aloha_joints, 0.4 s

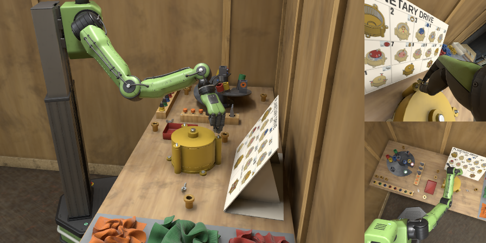R joints 32 38 73 -92 62, 538 -547 160, 0 0 -100, 20 -98 0, 4, tips 16 34 124, 15 61 125, 7 45 63, -11 44 56. Torso joints 739. Base. Camera 206 -1721 782, 15 89 -44, 98 -18 -2
[0.551, 0.670, 1.282, -1.608, 1.076, 0.04, 0.016, 0.034, 0.124, 0.015, 0.061, 0.125, 0.007, 0.045, 0.063, -0.011, 0.044, 0.056, 0.739, 0.000, 0.000, 0.000]

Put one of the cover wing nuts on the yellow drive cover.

[0.545, 0.657, 1.258, -1.548, 1.047, 0.00, 0.018, 0.047, 0.120, 0.017, 0.050, 0.122, 0.007, 0.045, 0.063, -0.010, 0.043, 0.056, 0.739, 0.000, 0.000, 0.000]
